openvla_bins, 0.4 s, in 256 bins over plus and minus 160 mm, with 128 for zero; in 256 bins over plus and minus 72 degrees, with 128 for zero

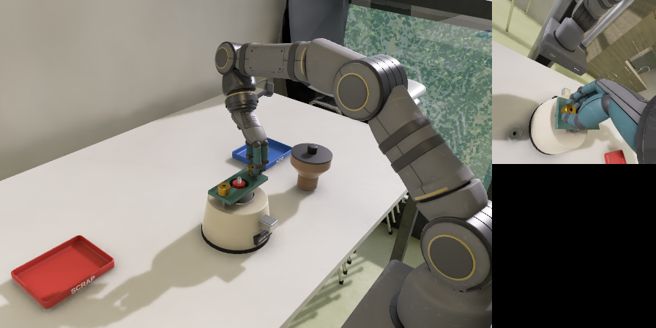R 14 6 910, -6 87 49, 35 48 -80, 15, tips 14 26 104, 20 54 106, 5 55 106. Base. Camera 1334, 6 -86 -50

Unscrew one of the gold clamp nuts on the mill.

128 128 128 124 173 154 65 130 119 130 128 136 130 128 135 130 128 128 128
